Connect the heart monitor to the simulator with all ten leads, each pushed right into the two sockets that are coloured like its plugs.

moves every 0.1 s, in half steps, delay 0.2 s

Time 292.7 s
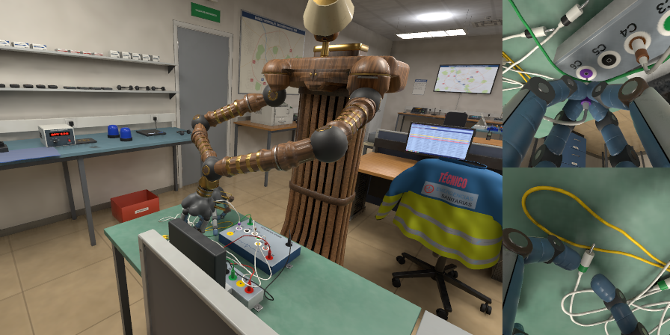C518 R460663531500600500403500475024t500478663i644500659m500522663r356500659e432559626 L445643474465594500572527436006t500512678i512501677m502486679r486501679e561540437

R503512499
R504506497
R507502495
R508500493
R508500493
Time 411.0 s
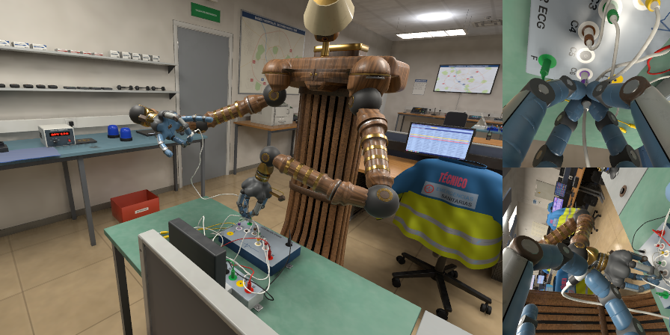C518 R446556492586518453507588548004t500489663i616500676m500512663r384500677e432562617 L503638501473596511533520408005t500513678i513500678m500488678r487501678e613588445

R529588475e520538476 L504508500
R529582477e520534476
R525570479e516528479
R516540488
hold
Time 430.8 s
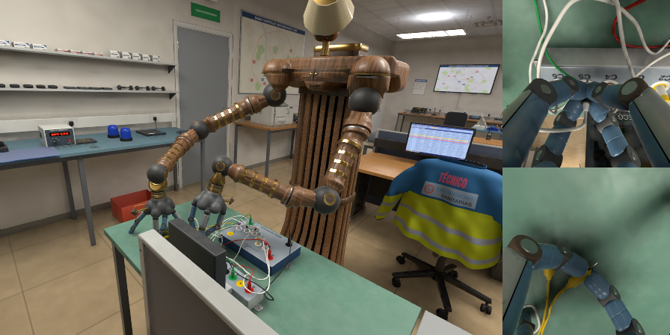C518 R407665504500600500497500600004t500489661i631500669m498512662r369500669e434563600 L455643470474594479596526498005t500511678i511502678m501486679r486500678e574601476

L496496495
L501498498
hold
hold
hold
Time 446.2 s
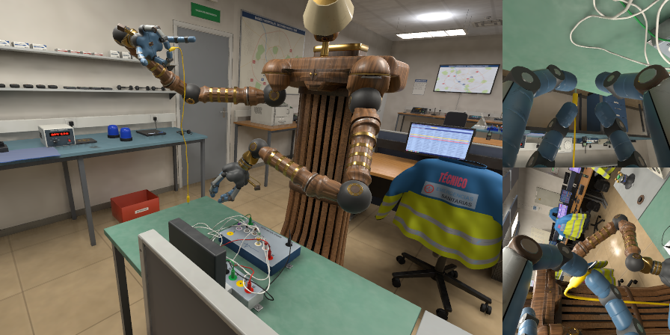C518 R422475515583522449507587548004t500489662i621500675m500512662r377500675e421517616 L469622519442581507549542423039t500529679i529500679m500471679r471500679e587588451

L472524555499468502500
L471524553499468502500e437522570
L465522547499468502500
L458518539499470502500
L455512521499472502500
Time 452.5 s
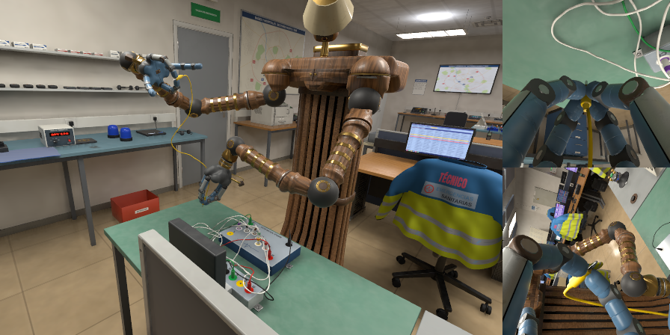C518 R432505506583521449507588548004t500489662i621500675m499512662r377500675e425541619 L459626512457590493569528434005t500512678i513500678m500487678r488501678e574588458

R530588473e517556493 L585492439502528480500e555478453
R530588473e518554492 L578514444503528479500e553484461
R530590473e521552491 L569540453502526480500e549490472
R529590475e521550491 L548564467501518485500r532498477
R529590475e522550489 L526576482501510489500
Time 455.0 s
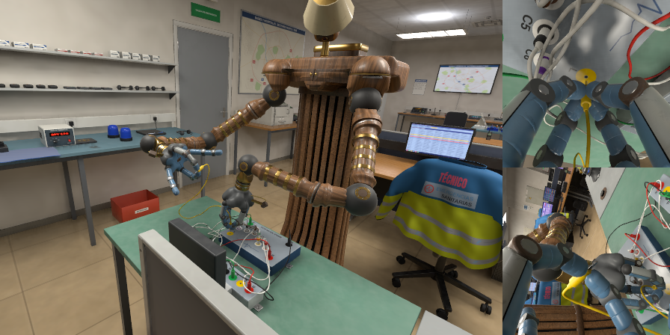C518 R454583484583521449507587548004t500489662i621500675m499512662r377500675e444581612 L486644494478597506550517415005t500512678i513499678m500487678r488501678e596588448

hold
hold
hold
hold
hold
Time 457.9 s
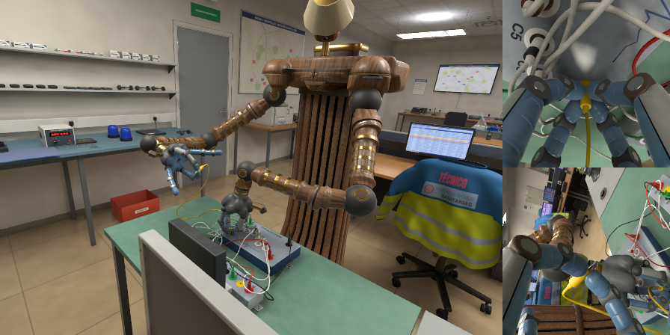C518 R454583484583521449507587548004t500489662i621500675m499512662r377500675e444581612 L485651494479598507550517415014t500516676i517500677m500482677r483501677e596590450

L505466498498500499500t500511503i511500502m500497500r497500500
L505442496497500496500t500510501i515500501m500492500r492500500
L503424495498500492500t500505499i513500500
L503412490495500484500i506500499m500494500
L503406486495502477500i498500499e427432472
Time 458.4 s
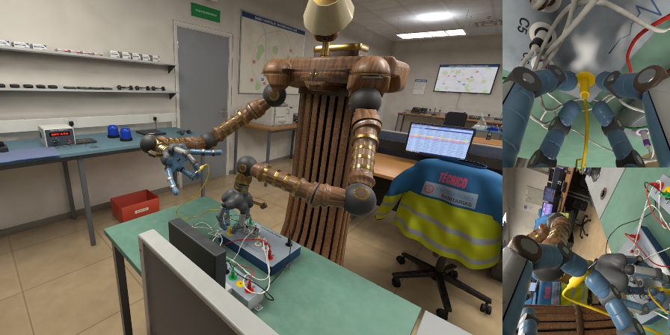C518 R454582484583521449507587548004t500489662i621500675m499512662r377500675e444581612 L486641493481598505550514415040t500532680i533500679m500472679r472500678e593585447

L506404476493502476500i495500500e431426472
L508410468492500482500t500498500i498500500m500503500r502500500e448432474
L513436473488504498500t500497500i496500500r503500500e483440468
L514462483482510516500t500499500i498500500m500501500r501500500e515448460
L515476485479510525500t500495498i490500497m500508497r508500497e532464465
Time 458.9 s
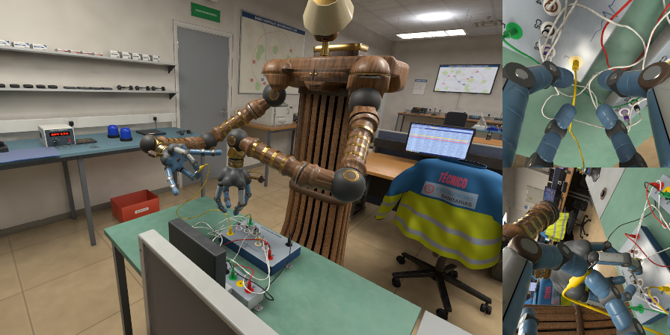C518 R454583484583521449507587548004t500489662i621500675m499512662r377500675e444581612 L487617486497600499551501414042t500531679i534500679m500469679r469500679e580568439

L514478487480510528500t500499500i498500500m500501500r501500500
L514478487480512528500t500498499i496500498m500504498r504500498
R506504497 L514478487479512527500t500494498i491500496m500509496r509500496
R522522480 L511478488478512529500t500499500i499500500m500501500r501500500
R541542463 L512478486478512529500t500497499i494500498m500505498r505500498
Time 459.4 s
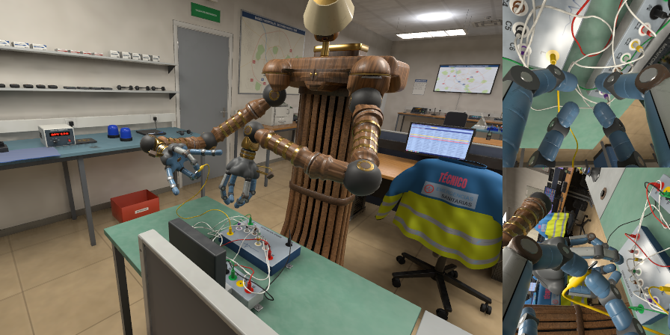C518 R454583484583521449507587548004t500489662i621500675m499512662r377500675e444581612 L489611482472594482542494409034t500528678i528500677m500474677r474500677e591563432

R556556451 L515480485480510528500t500504502i506500503m500492503r493500503
R560556444e521522461 L514480487480510528500m500494503r494500503
R563542443e517516461 L513480489480512528500
R557526449e513510464 L513478489479512527500e559510496
R535512469e508504477 L511478488478510529500
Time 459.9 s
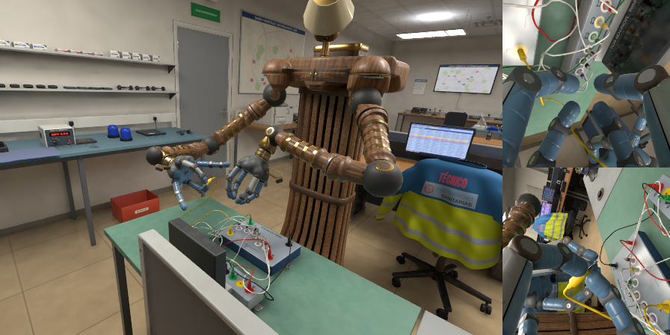C518 R467595472584521450507587548004t500489662i621500675m499512662r377500675e449587603 L491605478447578468535486407035t500528678i527500678m500473678r473500678e604561428

L510478490479510530500
R501498503 L508478489479512530500
L506478489479512527500
L505478491479512527500
L502478492479512530500
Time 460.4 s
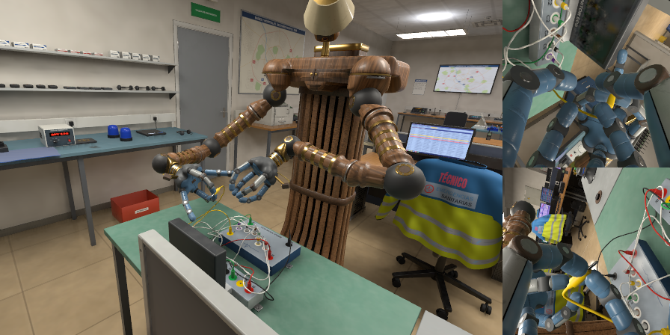C518 R473598466583521449507587548004t500489662i621500675m499512662r377500675e450587600 L493598474425554462530476408037t500528678i529500678m500472679r471500679e620562427

L496484498480510528500
L490490506483508523500
L492494507491506513500
hold
hold
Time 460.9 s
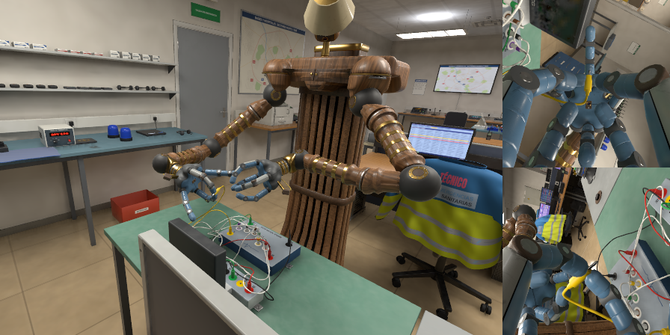C518 R473598466583522449507587548004t500489662i621500675m499512662r377500675e450587600 L491593473412529462528466410037t500528678i529500678m500472679r471500679e628564428

hold
hold
hold
R501498503
L501500503
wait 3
L489496512498502504500
L473492520
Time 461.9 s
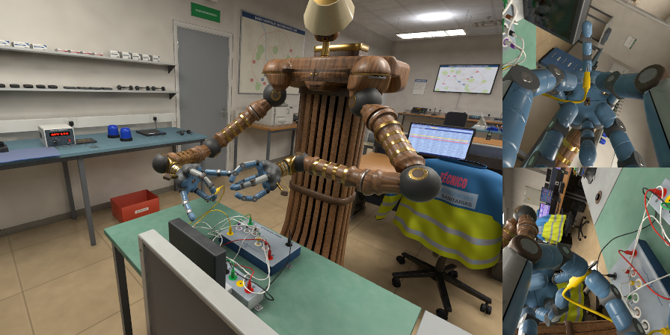C518 R472598466583522449507587548004t500489662i621500675m499512662r377500675e450587600 L491593474412528462527466410037t500528678i529500678m500472679r471500679e628564428

L463492523497502505500
L459494521497504505500
L460502503
L464510483499502502500
Rt499513489m504479482 L472514471
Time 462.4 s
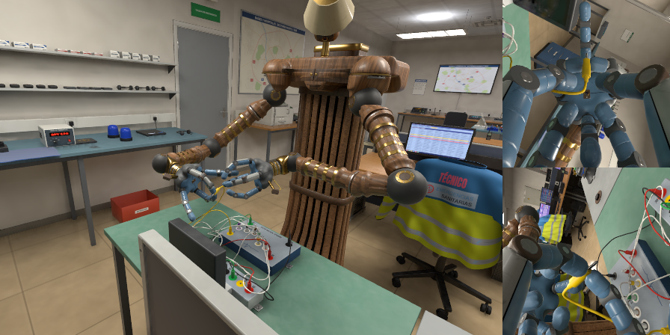C518 R472598466583522449507587548004t500489662i621500675m499512662r377500675e450587600 L481592477410524464526465410037t500528678i529500678m500472679r471500679e618568430

L480516473t500498501i498500501m500503500r503500500
L488512480t500496501i496500501m500505500r505500500
L492506485t500495500m500505500r505500500
Lt500494500i494500500m500506500r506500500
Lt500494500i494500500m500506500r506500500
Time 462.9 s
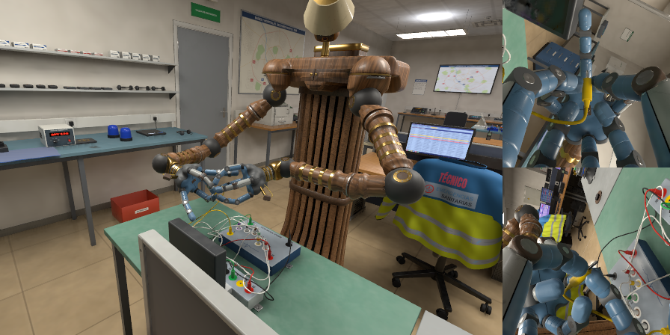C518 R472598466583522449507587548004t500489662i621500675m500512662r377500675e450587600 L475596471410524464526465410030t500525679i526500679m500475679r475500679e618567430

Lt500495500i494500500m500506500r506500500
Lt500499499i494500499m500506499r506500499
Li499500499m500506499r506500499
Lm500506500r506500500
L502498501499500502500m500501500r502500500
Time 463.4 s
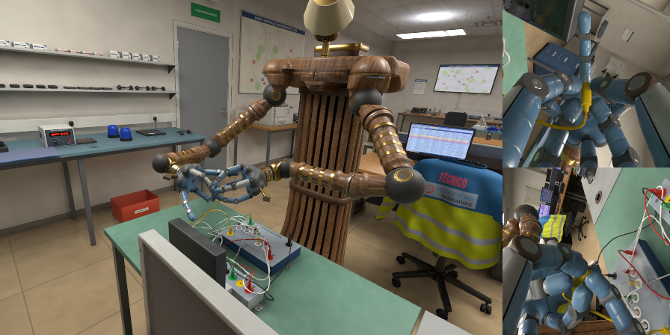C518 R472598466583522449507587548004t500489662i621500675m500512662r377500675e450587600 L475596471410524465526465410018t500520679i521501680m500483679r483500679e618567430

Lt500494497i488499494m500509494r508500495
Lt500486493i476499487m500520486r519500487
Lt500478487i465499478m500531477r530500478
L501498503t500480487i464498475m500533476r532500476
hold
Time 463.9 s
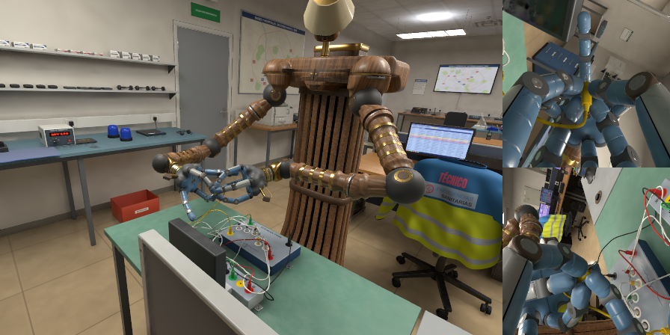C518 R472598466583522449507587548004t500489661i621500675m500513662r377500675e450587601 L475596470410523464527465410008t500515676i519502678m500486677r486500678e618567430

Lt500484489i474493482m499532476r531500476
hold
Li474492483
Rt499510492m501483486r495500497
Rt500503498m501494496r498500499
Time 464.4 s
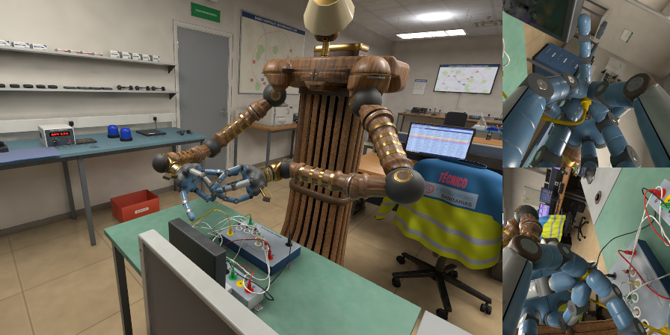C518 R472598467583522449507587548004t500489661i621500675m501513663r377500675e450587601 L475596470410523464527465410006t500513675i513505676m500487677r487500677e618567430

R504500502t500499500m500501500r499500500 Li474491483m498532476
Rt500499500r501500500
Rt500498500m500502500 Lt499485490i474490482m497533475
Rt500498500m500503501r502500501
Rt500493500i508500495m499507501r495500497 Lt499485490i476490483
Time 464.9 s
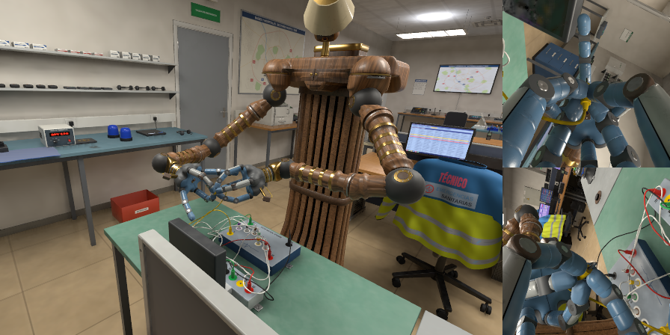C518 R472598467583522449507587548007t500487662i621500675m501513662r378500675e450587601 L475596470410523464527465410006t500513675i513504676m500487677r488500676e618567430

Rt500490501i514500491m499510501r485500491
Ri519500487m499511502r485500490
Rt500494501m499509502r486500490 Lt499485490i476490483m497534473r531500476
R502498501t500500501i512500491m499502501r488500490
Ri507500494m500498500 Lt499486491i476489484
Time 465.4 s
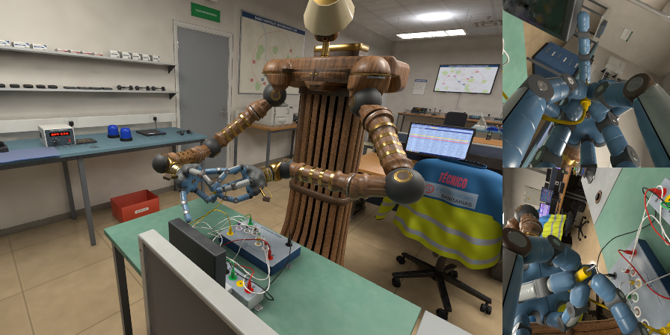C518 R472598467583522449507587548028t500476663i638500664m500524663r363500666e450587601 L475596471409523464526465410006t500512675i513503676m500487677r488500676e618567430

Rt500502500i505500496r494500495
Rr497500497
R499498502i502500498m500499500 Lt499486491i477489485m497534474r532499476
R494496506
R490494510
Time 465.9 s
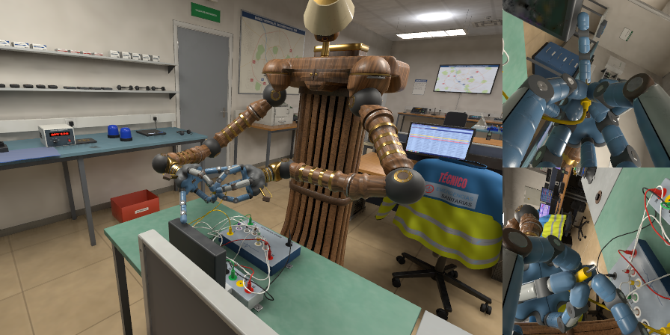C518 R472598467583522449507587548024t500478663i646500658m500522663r357500660e450587600 L475596471409523464526465410006t500513675i512503676m500487677r488501676e618567430

R477492517r497500497 Lt499486491i478488485m497534473r533499475
R464490524r497500498 L503500499501498498500t499486491
R457488529r494500495 L507504492508492498500t499486491m496534473r532499475
R457486533r495500496 L513508484516486495500t499487491
R464484546r496500496e488488526 L517512477522480494500t498487491
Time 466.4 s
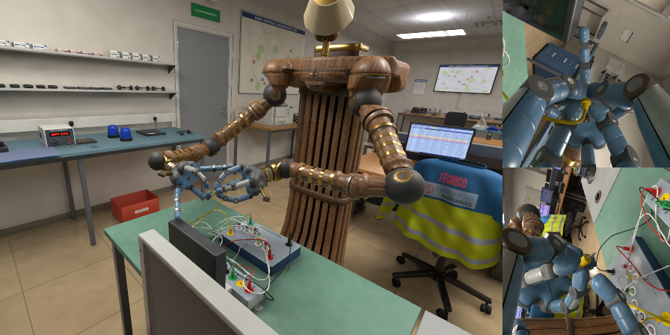C518 R464596471583522449507587548024t500478663i646500657m500522663r358500661e448586603 L475596470411525463528467410006t500512675i512502676m499487677r488501676e618568430

R468482562e491492541 L520514472524476493500t498487491
R470482577e497498551 L518514471527476492500t498492495i486488491m497528480r525498482
R468482585r499500499e501500553 L518514471527476492500t498494497i489488494m497525483r522498485
R467480587e501498553 L519514469525474491500t498491495i486489491m498530478r528497480
R465480586e500494550 L520514468525474491500t498492495i487496492r526494482
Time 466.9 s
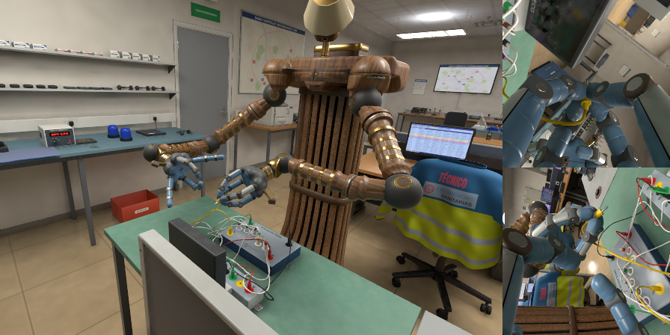C518 R454592489583522448507588548024t500478663i646500657m500522663r354500657e448585616 L480601462421540453545486412006t500513675i513496676m497487677r488504676e620574434

R465482586e501492548 L519514465527474492500t500489493i484509490m506516489r517496489
R468480585e502492547 L517514464526474494500t500490494i484513490m505515490r515495490
R468480585e501490544 L517514464526476494500t500494497i491512495m505508496r509495495
R467480587e499488543 L520514463527476492500t500506503i503511505m505496505r497495505
R467480587e500486541 L521514461525474491500m505498504r498495504
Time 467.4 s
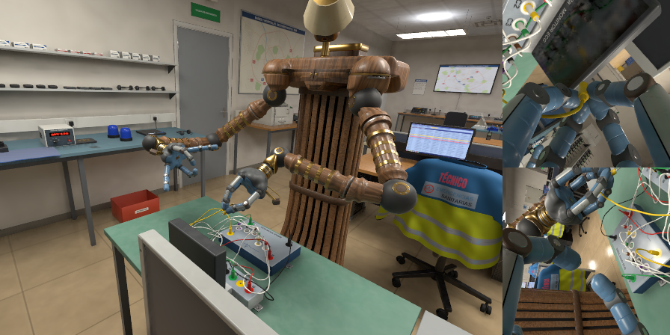C518 R444587512583522448507588548024t500478663i646500657m500522663r354500657e449584631 L485606452437558449564503424004t500515676i509491674m495492675r491505675e620580438

R467480587e501486539 L518516462525474491500i501508504m505500503r500495503
R467480587e500484538 L518516462527476492500i494504500m502505500r504497500
R468480585e499482536 L519516460527476492500i492502499m501506500r506499500
R470480577e497482530 L520516459527476492500t500498499i493502498m500505499r504499499
R474484565e496482525 L520518459527476492500t500488494i483502489m500516489r515499490
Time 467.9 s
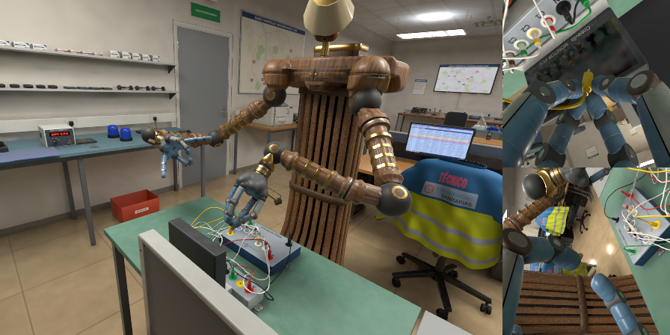C518 R434582536583521448507588548024t500478663i646500657m500522663r354500657e451581644 L490611441453575453581515443014t500522680i513498681m500489681r489501680e619584441

R486490538 L518520458525474491500t500479488i470502478m500528478r527498479
R498494512 L518522458524474493500t500473484i462502470m500536470r534497472
L517526459526476494500i464502472r529496477
L518528462527476492500t500481488i470502477m505531477r521495484e486500501
L515532465527476492500t500479486i467502474m505534474r524495481e482496499
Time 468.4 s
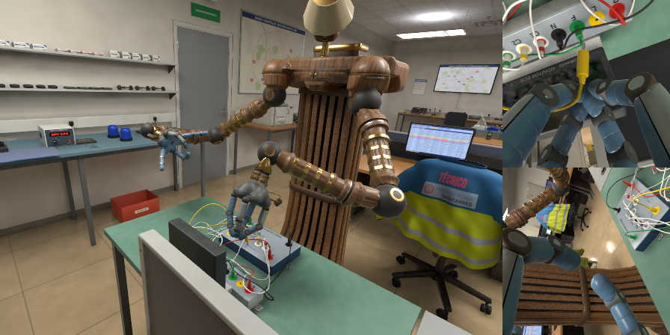C518 R430580545583521449507587548024t500478663i646500657m500522663r354500657e450579648 L495618431469588465593520468005t500516677i508498678m495492678r499505673e616587444

L513536468527476492500t500498501i496503502m505504502r495495506
L511540472526476494500m505505503r496495507
L510544473524476493500t500497501i493503501m505507501r497496507
L509556480517482493500t500493499i490503498m504510497r500496504
L508564486511490497500t500491498
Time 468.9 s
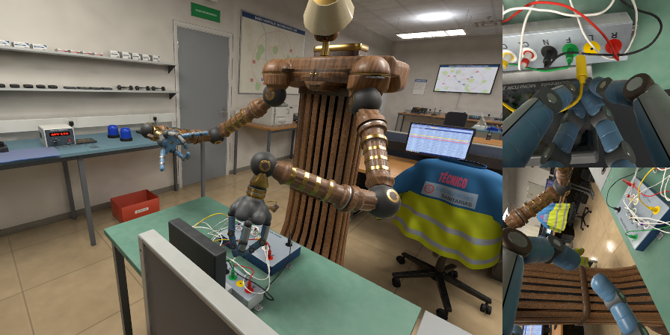C518 R430580545583521449507587548024t500478663i646500657m500522663r354500657e450579648 L498629423482597483598517495011t500519681i512498684m497488684r498503678e612588445

L506542494t500490498
Lt500489497r500497500
Lt500488497
Lt500487496
Lt500486497
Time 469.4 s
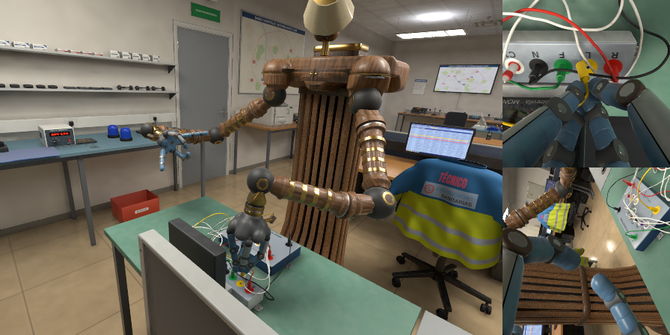C518 R430580545583521449507587548024t500478663i646500657m500522663r354500657e450579648 L499638421484598488599516500009t500516683i512497684m498487685r498502680e611590447

Lt500482494i481503492m503520491r509499496
Rt500501500m500499500 Lt500475485i466503481m503536480r524499486
R496498507501496507500t500501499i499500501m500497498r501500501e483476502 L504484502t500469479i456503472m503547471r534500477
R483498518502490517500t500501500i500500501m500499500r500500501e465446510 L504464505t500476484i466504480m503537479r526500484
R471498528503488524500e455428512 L503444506t500479488i472503485m503530484r519499489
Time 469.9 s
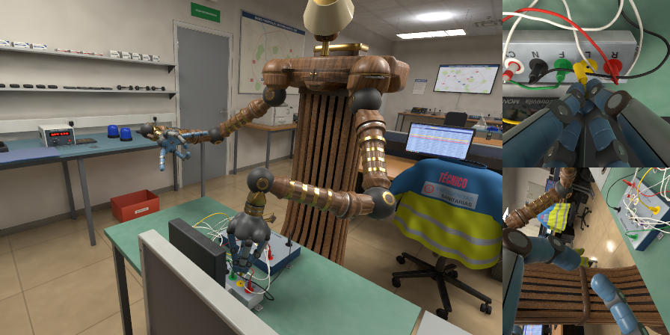C518 R430580545584523450505587548023t500479663i646500657m500521663r354500657e449577649 L499637421484598487599516500005t500513684i510497683m497488684r498501680e611590447

R468500530503484529500e453418511 L503430511
R467500532502482533500e454412509 L503422511t500477487i471502484m503529484r520498488
R466500534504484534500e459412509 L503418511t500474485i467502481m503534481r524498485
R466498534505484532500i501500499r499500499e466414509 L497418519501504498500t500472483i463502477m503538477r528498482e479450463
R466498534505482532500e469414506 L487422527501506498500t500469481i459502474m503541474r532498479e478426447
